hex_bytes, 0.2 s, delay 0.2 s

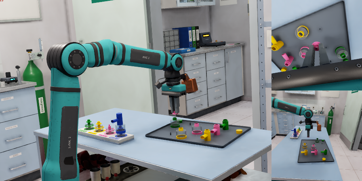R 149 410 1722, 1 100 0, -71 1 71, 13. Camera 530, -1 17 98, 100 8 0

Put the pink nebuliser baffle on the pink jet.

93F9F8823800800800EB3
